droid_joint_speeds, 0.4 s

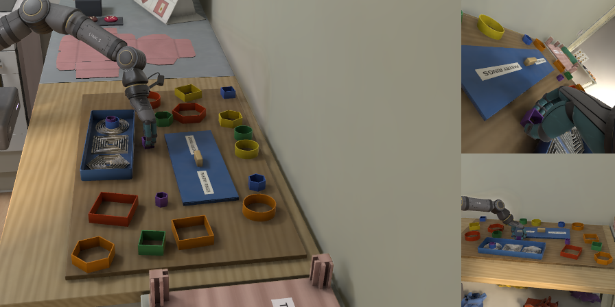R joints -14 59 -56 73 17 46 53, 568 -254 896, 0 0 -100, 20 -98 0, 22, tips 13 22 104, 18 56 105, 3 57 105. Torso joints 516. Base. Camera 513 -1652 1661, 17 85 -50, 98 -18 3

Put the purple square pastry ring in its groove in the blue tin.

[-0.21, -0.20, -0.25, 0.19, 0.00, 0.17, -0.01, 0.91, 0.000, 0.000, 0.000, 0.000, 0.000, 0.000, 0.000, 0.000, 0.000, 0.002, 0.000, 0.000, 0.000]
